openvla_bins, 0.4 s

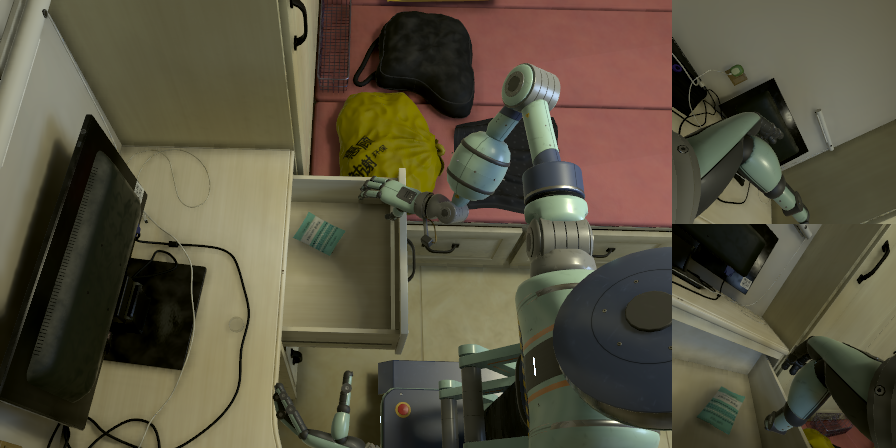R 101 -46 1630, -41 18 89, -75 -62 -22, 70, tips 15 4 124, 21 89 125, 4 89 125, -13 89 121. L -37 270 1094, -18 -95 27, 98 -18 3, 96, tips 15 12 123, 21 -106 124, 4 -106 125, -13 -107 122. Camera 2237, 0 -44 -90

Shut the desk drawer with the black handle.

198 142 115 140 84 106 101 128 138 128 128 116 128 128 116 128 128 117 128 128 128 128 128 128 128 255 128 128 128 128 128 128 128 128 128 128 128 128
